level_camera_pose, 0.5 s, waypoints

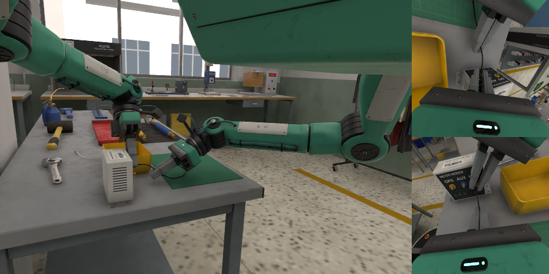R -126 270 677, -79 50 -37, -42 2 91, 1. L -179 234 655, 22 85 -48, 36 -53 -77, 8. Base. Camera 296, 1 23 97, 100 -5 0
R469567419421550463458502591001 L455559414522585452536447423008 B500500500

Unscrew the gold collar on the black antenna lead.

R468567419421550463458501591000 L455559414525582449535443426000
